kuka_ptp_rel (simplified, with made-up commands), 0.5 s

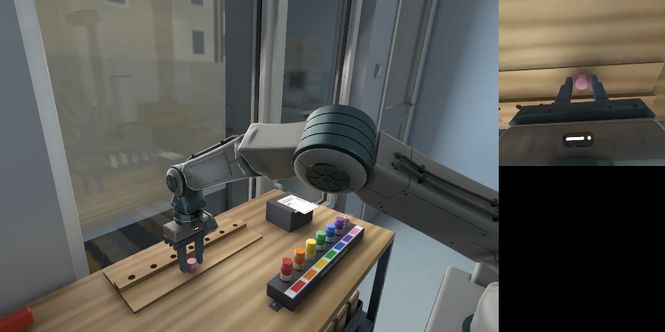R joints 49 59 -40 70 38 63 -2, 276 -602 30, 0 0 -100, 100 0 0, 36. Torso joints 465. Base. Camera 610 -119 485, -70 -63 -33, -67 74 2

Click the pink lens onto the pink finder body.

PTP_REL {A1 -0.10, A2 -0.92, A3 -0.28, A4 0.11, A5 -0.45, A6 0.75, A7 0.07}
GRIP(14.6)
